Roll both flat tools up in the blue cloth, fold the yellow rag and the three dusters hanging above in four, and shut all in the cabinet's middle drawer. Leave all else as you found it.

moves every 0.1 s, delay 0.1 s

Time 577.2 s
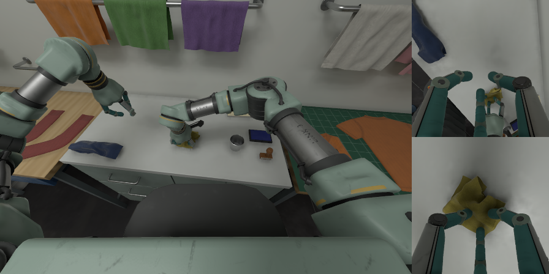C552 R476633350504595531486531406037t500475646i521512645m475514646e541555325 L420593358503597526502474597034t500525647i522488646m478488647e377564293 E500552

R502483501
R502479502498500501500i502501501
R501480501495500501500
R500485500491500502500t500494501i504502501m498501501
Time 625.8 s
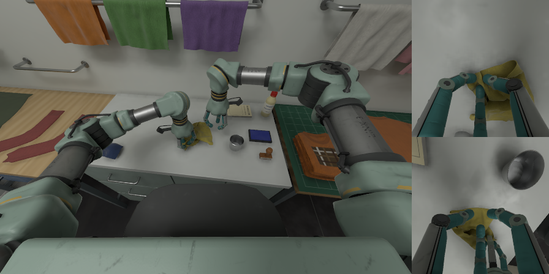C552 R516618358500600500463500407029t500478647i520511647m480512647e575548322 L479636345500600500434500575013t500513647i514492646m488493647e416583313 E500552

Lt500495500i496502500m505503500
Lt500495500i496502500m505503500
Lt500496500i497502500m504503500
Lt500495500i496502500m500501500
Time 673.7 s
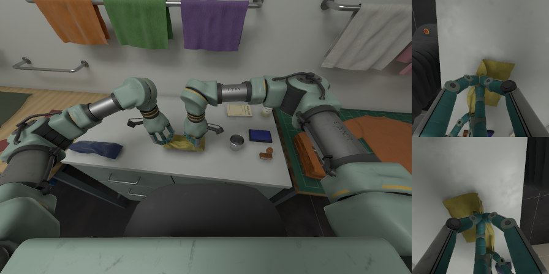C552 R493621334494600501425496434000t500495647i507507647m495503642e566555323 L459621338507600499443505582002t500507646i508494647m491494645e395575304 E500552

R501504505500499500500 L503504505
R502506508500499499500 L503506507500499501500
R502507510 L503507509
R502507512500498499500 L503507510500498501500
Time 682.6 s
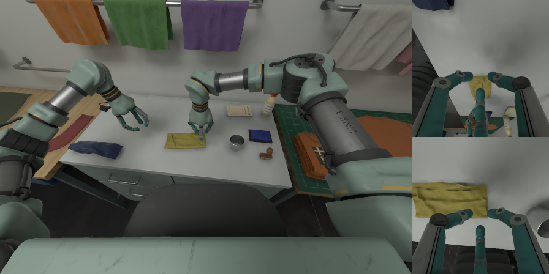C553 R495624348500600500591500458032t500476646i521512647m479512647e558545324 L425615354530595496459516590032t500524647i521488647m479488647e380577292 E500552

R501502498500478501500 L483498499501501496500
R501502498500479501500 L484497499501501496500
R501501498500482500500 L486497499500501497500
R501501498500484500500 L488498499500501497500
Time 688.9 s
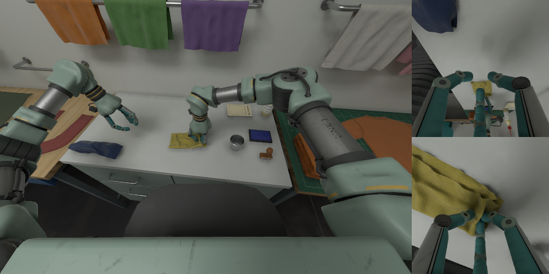C552 R495634352500600500600500501009t500481647i508505646m492505646e557549326 L418611356537593496463519591032t500524647i521488647m479488647e379573292 E500552

hold
Rt500504500
Rt500504500
Rt500504500
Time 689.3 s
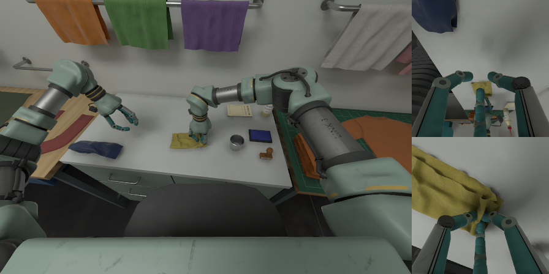C552 R495634352500600500600500501006t500486647i508505646m492505646e556549327 L418611356537593496463519591032t500524647i521488647m479488647e379573292 E500552

Rt500505499
Rt500505498
Rt500506498
hold
Rt500499500i497498500m503497500
Rt500499500
Ri496497500m503496500
Ri496497500m504496500
Rt500502499i498499499m501499499
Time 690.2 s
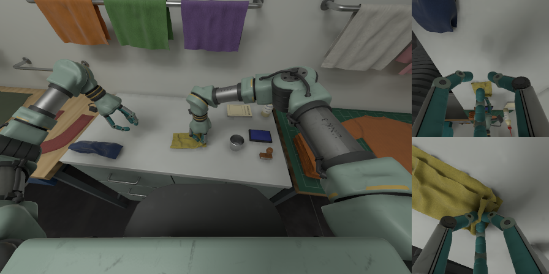C552 R495634352500600500600500501004t500486647i507504648m494504648e556549327 L418611356537593496463519591032t500524647i521488647m479488647e379573292 E500552

Rt500509496i491495494m509495494
Rt500515492i483491488m517490488
Rt500519490i479488484m521488484
R501500498i479488485m520488485
R502496498
R502492498
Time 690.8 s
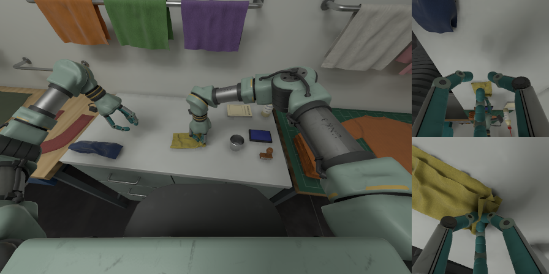C552 R495634352500600500600500501000t500488647i506504646m495503646e556549326 L418611356537593496463519591032t500524647i521488647m479488647e379573292 E500552

R502489499
R501486499
R501485499
R501486499
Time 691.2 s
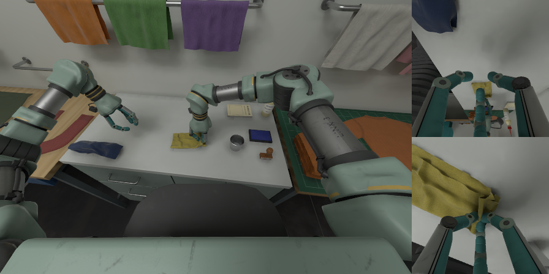C553 R494635349500600500600500501000t500488647i506504646m495504646e556551324 L416615354537593496463519591032t500524647i521488647m479488647e378577289 E500552

R501487498
R501490498
hold
hold
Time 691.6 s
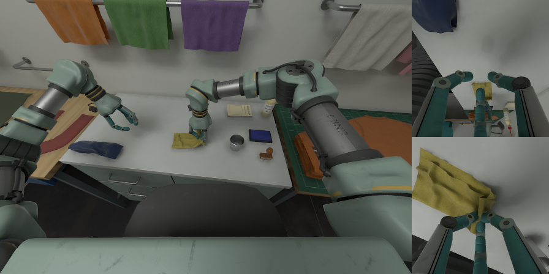C553 R494631349500600500600500501000t500488647i506504646m495504646e556549324 L416615354537593496463519591032t500524647i521488647m479488647e378577289 E500552

hold
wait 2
R501494498
R501489497
R501480494
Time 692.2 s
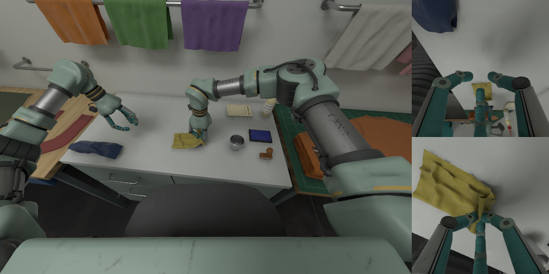C553 R494630349500600500600500501000t500488647i506504646m495504646e556547324 L416615354537593496463519591032t500524647i521488647m479488647e378577289 E500552

R501474492
R502469490
R503467488
R504467487500501500500
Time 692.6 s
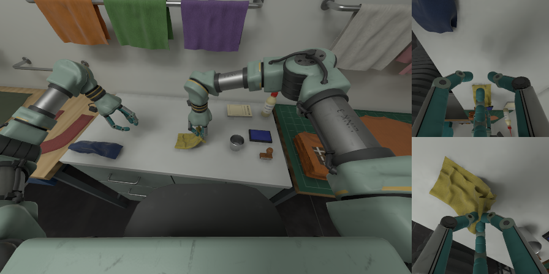C553 R494621346500600500600500501000t500488647i506504646m495504646e558541323 L416615354537593496463519591032t500524647i521488647m479488647e378577289 E500552

R505468485500502500500
R508469484500503500500
R512470483500503500500
R516471481500503500500
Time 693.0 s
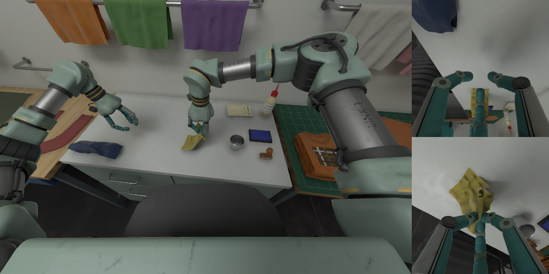C553 R496611342500600500600500499000t500488647i506504646m495504646e562534322 L416615354537593496463519591032t500524647i521488647m479488647e378577289 E500552

R518472479500503500500
R519476478500503500500
R520479477500503500500
R520482476499503500500
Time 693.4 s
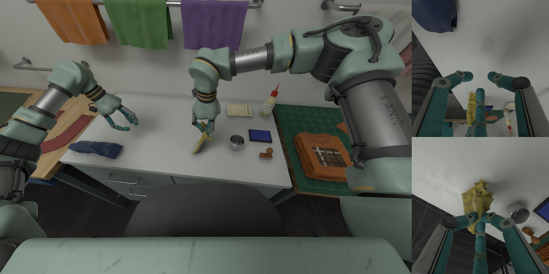C553 R501604336500600500600500496000t500488647i506504646m495504646e567529320 L416615354537593496463519591032t500524647i521488647m479488647e378577289 E500552

R521484476499503500500
R520487476500503500500
R519490477500503500500
R516493480
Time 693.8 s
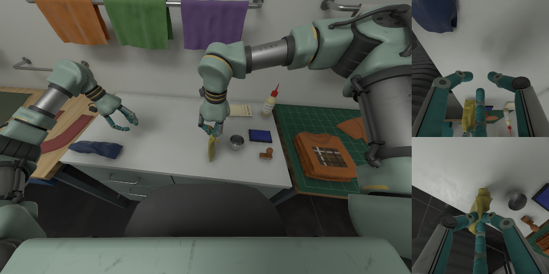C553 R508599328500600500600500492000t500488647i506504646m495504646e576525317 L416615354537593496463519591032t500524647i521488647m479488647e378577289 E500552

R512495485
R508497490
R504498495
hold
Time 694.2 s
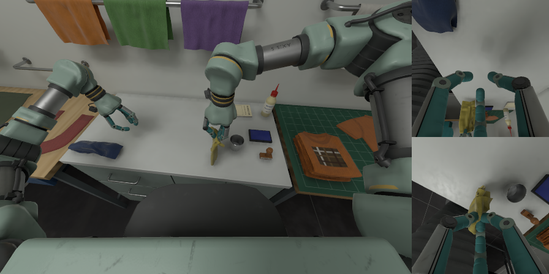C552 R512593324500600500600500492000t500488647i506504646m495504646e580519315 L417609353537593496463519591032t500524647i521488647m479488647e379572288 E500552

hold
hold
hold
hold
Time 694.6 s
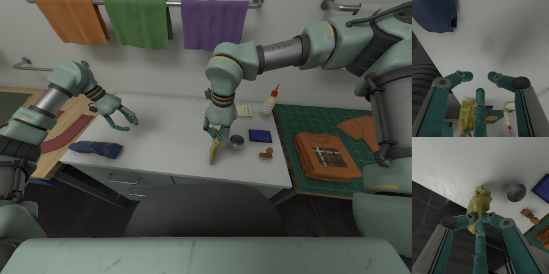C553 R511598324500600500600500491000t500488647i506504646m495504646e579524316 L416615354537593496463519591032t500524647i521488647m479488647e378577289 E500552

hold
hold
hold
hold
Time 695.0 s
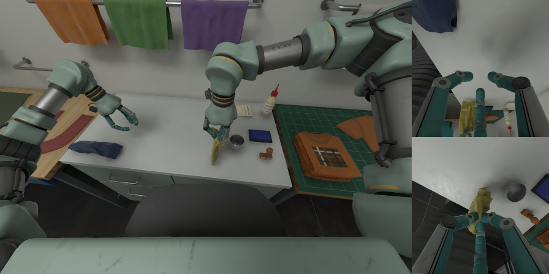C553 R511598324500600500600500491000t500488647i506504646m495504646e579524316 L416615354537593496463519591032t500524647i521488647m479488647e377577289 E500552

hold
hold
hold
hold
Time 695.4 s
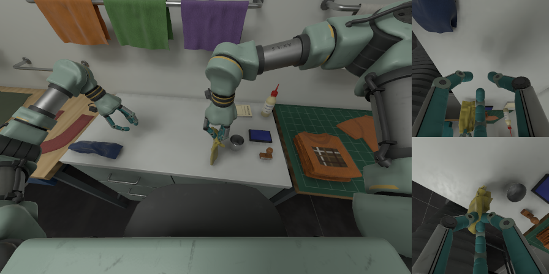C553 R511598324500600500600500491000t500488647i506504646m495504646e579524316 L416615354537593496463519591032t500524647i521488647m479488647e377577289 E500552

hold
hold
hold
hold
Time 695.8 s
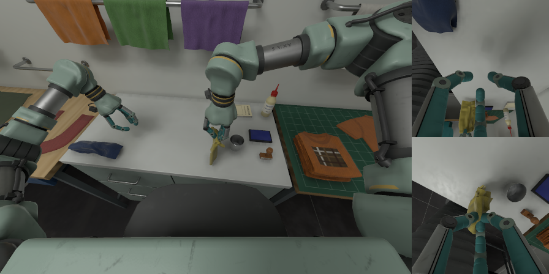C553 R511598324500600500600500491000t500488647i506504646m495504646e579524316 L416615354537593496463519591032t500524647i521488647m479488647e377577289 E500552

hold
hold
hold
hold
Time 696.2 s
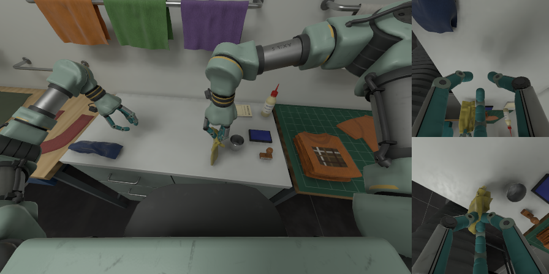C553 R511598324500600500600500491000t500488647i506504646m495504646e579524316 L416615354537593496463519591032t500524647i521488647m479488647e377577289 E500552

hold
hold
R501499499500501499500
hold
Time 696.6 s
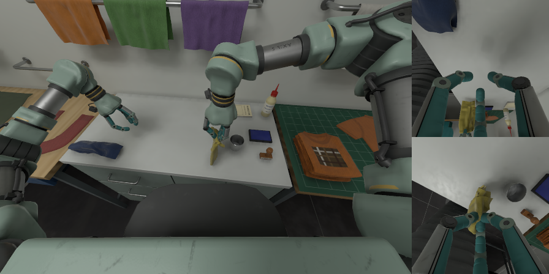C553 R511598324500600500600500491000t500488647i506504646m495504646e579524316 L416615354537593496463519591032t500524647i521488647m479488647e377577289 E500552

R501499499500500497500
R500499499500500496500
R500499498500500494500
R499500498499500493500
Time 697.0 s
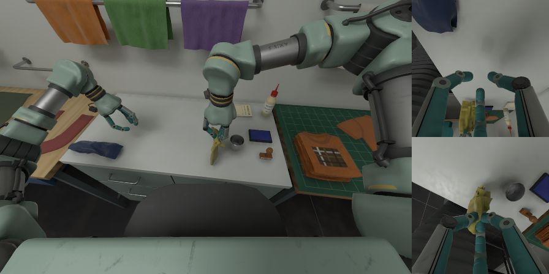C552 R514597324504600500599496490000t500488647i506504646m495504646e580522315 L420613355537593495464519592032t500524647i521488647m479488647e381575290 E500552

R499501499499500492500
R499502499499500492500
R499502499499500492500
R499503499499500491500
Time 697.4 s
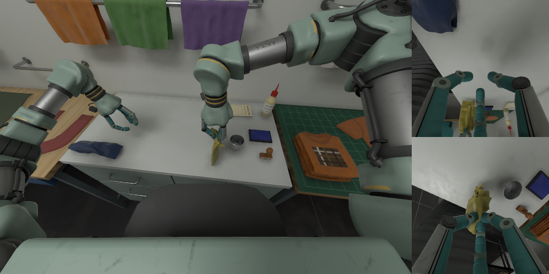C552 R512595326513599498599487491000t500488647i506504646m495504646e571518319 L417611356537593496463519591032t500524647i521488647m479488647e379573292 E500552

R498503499499500491500
R497504499500500491500
R495505499500500491500
R493506499500500491500
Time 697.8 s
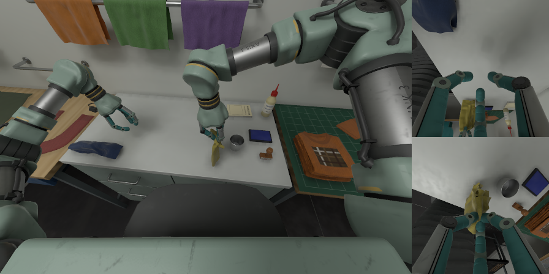C553 R509601324523597497597477491000t500488647i506504646m495504646e562520318 L416615354537593496463519591032t500524647i521488647m479488647e378577289 E500552

R490507500499500491500
R486509500499500491500
R484510501499500492500
R483511501499500493500
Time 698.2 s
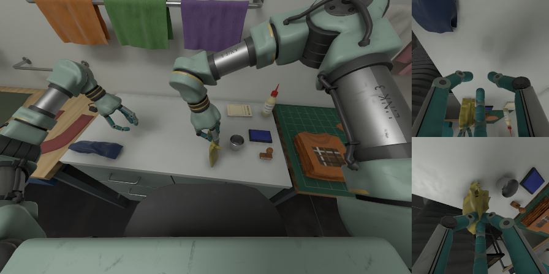C552 R507600327533594496594467491000t500489647i506504646m495504646e552517320 L417611356537593496463519591032t500524647i521488647m479488647e379573292 E500552

R484511501
R485511500500500499500
R486511500501499501500
R486511500501499503500
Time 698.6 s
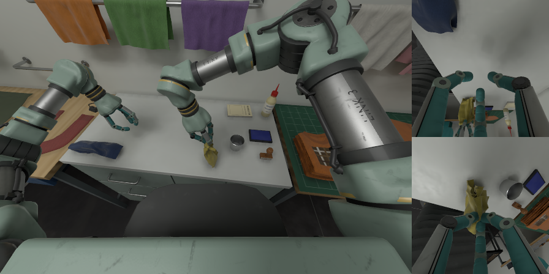C553 R501607325536593496593464491000t500489647i506504646m495504646e544524319 L416615354537593496463519591032t500524647i521488647m479488647e378577289 E500552

R486511501501500503500
R486512501500500504500
R487512500500500503500
R487512500500500504500
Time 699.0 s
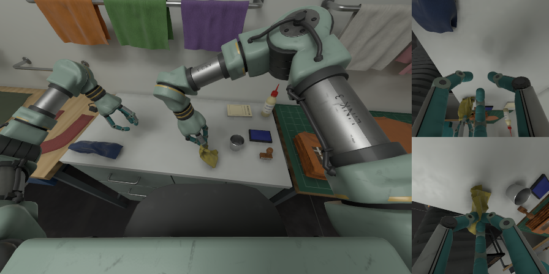C552 R497608328533594496594467491000t500489647i506504646m495504646e542524322 L418611356537593496463519591032t500524647i521488647m479488647e379573292 E500552

R487512500501500505500
R488512500501500506500
R488512501501500507500
R488512500501500507500
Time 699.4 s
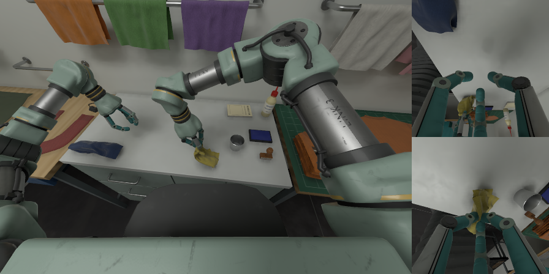C553 R491616326527596497596472491000t500489647i506504646m495504646e540532321 L416615354537593496463519591032t500524647i521488647m479488647e378577289 E500552

R489512500501500507500
R489511500501500507500
R491511500501500507500
R491510500501500506500
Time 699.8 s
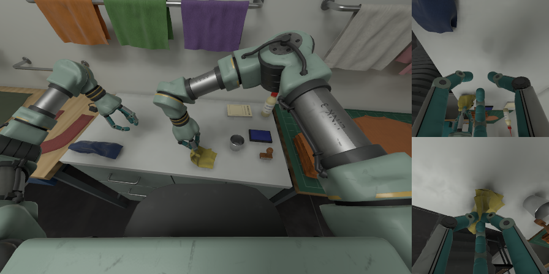C553 R487620327520598498598480491000t500489647i506504646m495504646e541536322 L416615354537593496463519591032t500524647i521488647m479488647e378577289 E500552

R493509500501500505500
R494507499501500504500
R496505500
R497503499500500503500
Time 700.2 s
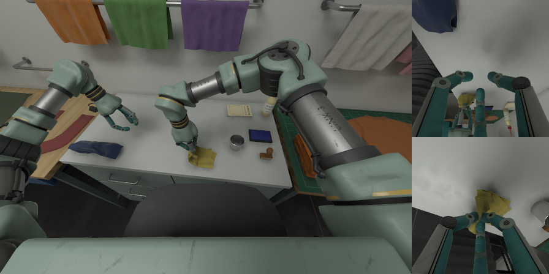C553 R484623327515599499598485491000t500489647i506504646m495504646e541539322 L416615354537593496463519591032t500524647i521488647m479488647e378577289 E500552

hold
hold
hold
hold
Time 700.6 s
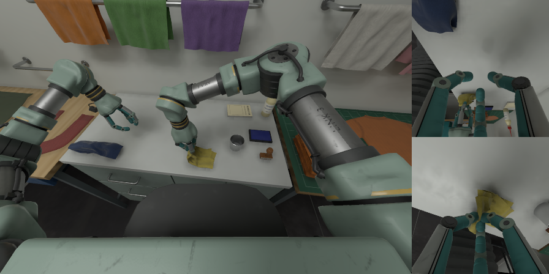C553 R484624327514599498599486491000t500489647i506504646m495504646e542540322 L416615354537593496463519591032t500524647i521488647m479488647e378577289 E500552

R503500499
R505501498500500501500
R508503497501501502500
R511504496501501503500
R513505496501501504500
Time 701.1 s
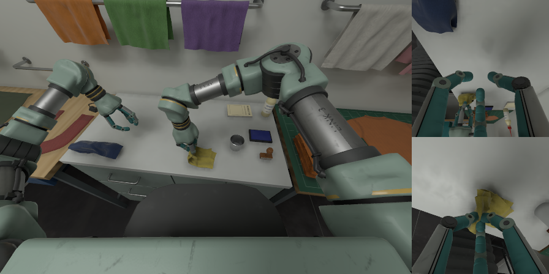C553 R485625327512599499599488490000t500489647i506504646m495504646e544541323 L416615354537593496463519591032t500524647i521488647m479488647e378577289 E500552

R514505496500501504500
R514505496500501504500
R514505496
R515505496
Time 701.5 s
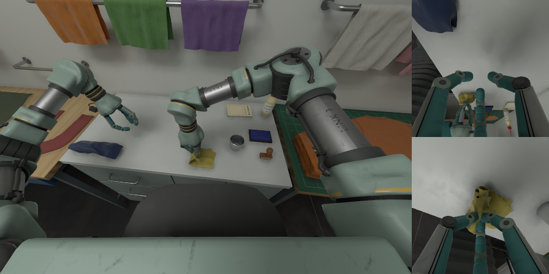C553 R489627326508600499599492489000t500489647i506504646m495504646e551543324 L416615354537593496463519591032t500524647i521488647m479488647e378577289 E500552

R515506496501500502500
R515506496
R514506496500500502500
R514507496
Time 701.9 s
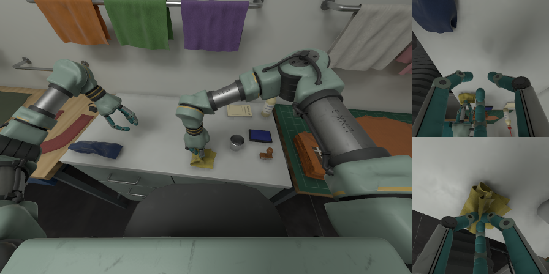C553 R494629325506600499599494489000t500489647i506504646m495504646e556544324 L416615354537593496463519591032t500524647i521488647m479488647e378577289 E500552

R513508496500500501500
R512509496
R509510497
R504510498
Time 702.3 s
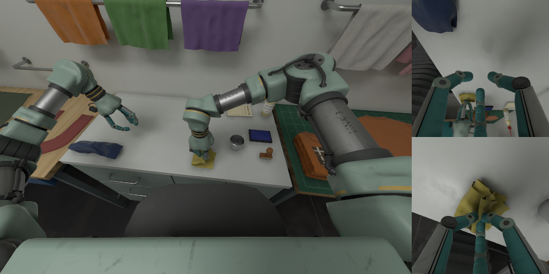C553 R497632324505600499599495489000t500489647i506504646m495504646e559546324 L416615354537593496463519591032t500524647i521488647m479488647e378577289 E500552

R501510498
R499508499
R498506499
hold
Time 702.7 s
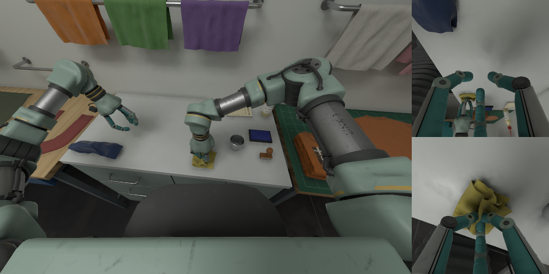C553 R497635324505600499599495489000t500489647i506504646m495504646e559548324 L416615354537593496463519591032t500524647i521488647m479488647e378577289 E500552

hold
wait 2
R501501499
R502502499
R502503499
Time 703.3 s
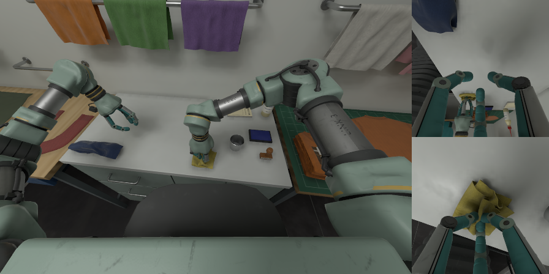C553 R497636324505600499599495489000t500489647i506504646m495504646e558549324 L416615354537593496463519591032t500524647i521488647m479488647e378577289 E500552

R503503499
hold
hold
hold
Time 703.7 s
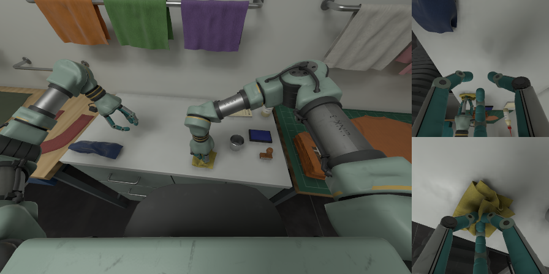C553 R497637324505600499599495489000t500489647i506504646m495504646e559550324 L416615354537593496463519591032t500524647i521488647m479488647e378577289 E500552

Rt500501498i498498498m502498498
Rt500495498i503501500m496501500
hold
Rt500492500
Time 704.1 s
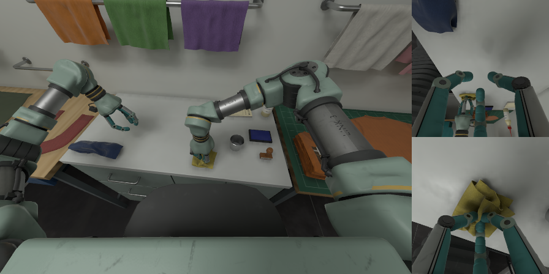C552 R499634326505600499599495489006t500485645i507504646m492504646e560546326 L418611356537593496463519591032t500524647i521488647m479488647e379573292 E500552

Rt500489502m499501501
hold
hold
hold
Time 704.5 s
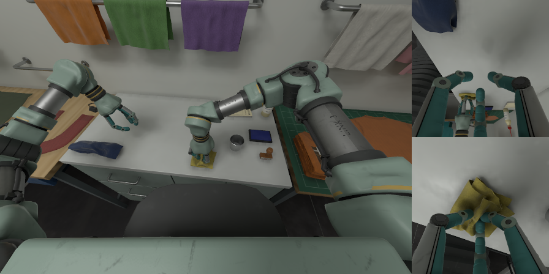C552 R499633326505600499599495489012t500476646i508505646m492504646e560546326 L418611356537593496463519591032t500524647i521488647m479488647e379573292 E500552

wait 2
Rt500490500
hold
Rt500489501
Rt500489501
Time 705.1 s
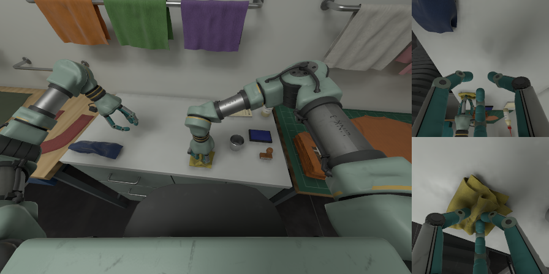C552 R499633326505600499599495489018t500468646i508505646m492505647e560546326 L417611356537593496463519591032t500524647i521488647m479488647e379573292 E500552

hold
hold
hold
hold
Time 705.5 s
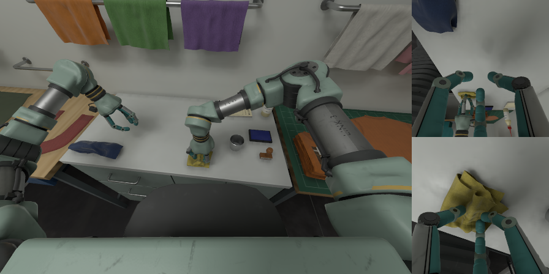C552 R499633326505600499599495489023t500461646i508505646m492505647e560546326 L417611356537593496463519591032t500524647i521488647m479488647e379573292 E500552

hold
hold
hold
Rt500496501
Rt500487500
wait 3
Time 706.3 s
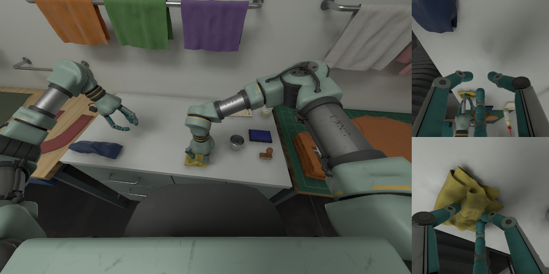C552 R499633326505600499599495489030t500450646i508505646m492505647e560546326 L417611356537593496463519591032t500524647i521488647m479488647e379573292 E500552

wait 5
R501496499
R501491499
R501484499
R502479499
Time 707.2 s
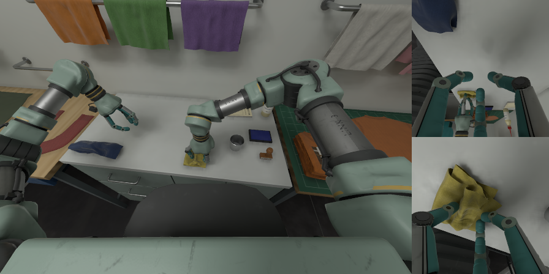C553 R497636324505600499599495489032t500448646i508505646m492505647e559549324 L416615354537593496463519591032t500524647i521488647m479488647e378577289 E500552

R503477499501504500500
R504479500502508501500e508492499
R505481503503511502500
R506484506504513502500
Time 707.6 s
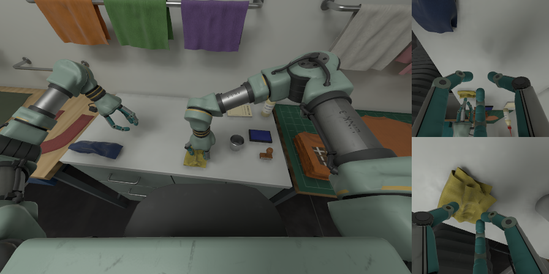C553 R498629324504600501598496482032t500448646i508505646m492505647e562544324 L416615354537593496463519591032t500524647i521488647m479488647e378577289 E500552

R506486508504513502500
R507488510504514502500
R508489511504514502500
R508489512504514503500
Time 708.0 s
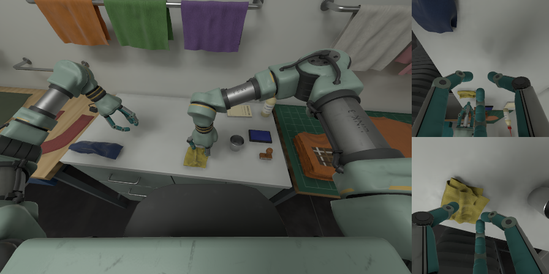C552 R499623328503600504594499467032t500448646i508505646m492505647e564540323 L415612355537593495464519591032t500524647i521488647m479488647e376575291 E500552

R507488512505514502500
R507488512505514502500
R506488511504514502500
R506488511504514502500
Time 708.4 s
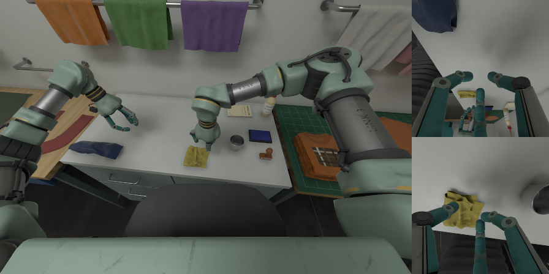C552 R501619332501600509588503452032t500448646i508505646m492505647e567539322 L415612355537593495464519591032t500524647i521488647m479488647e376574291 E500552

R506488512504514502500
R506488512504514501500
R506488512504514501500
R506489512504513501500
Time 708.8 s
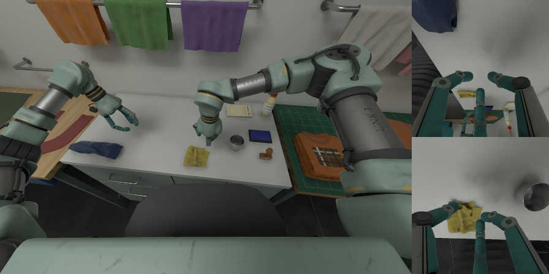C552 R502616336501599513579507439032t500448646i508505646m492505647e569537321 L415612355537593496464519591032t500524647i521488647m479488647e376574291 E500552

R505490511503512502500
R505491510503511501500
R504493507502509501500
R503494505502506501500
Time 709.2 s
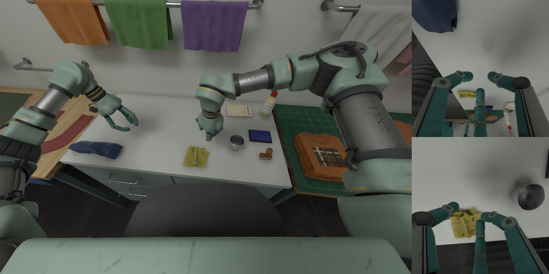C552 R504613340502599516571510430032t500448646i508505646m492505647e570536321 L415612355537593496464519591032t500524647i521488647m479488647e376574291 E500552

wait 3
R501499499
hold
hold
R501497499 L501496499
R501492499e498495500 L501491499e503495503
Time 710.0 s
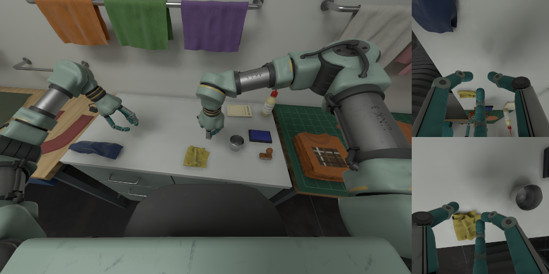C552 R504612341502598517569511428032t500448646i508505646m492505647e570536321 L415612355537593496464519591032t500524647i521488647m479488647e376574291 E500552

R501484499e498487500 L501483499e503486503
R501475499e498478500 L501474499e503477503
R501467499e499471500 L501467499e502470503
R501464499e499469500 L501464498e502469503
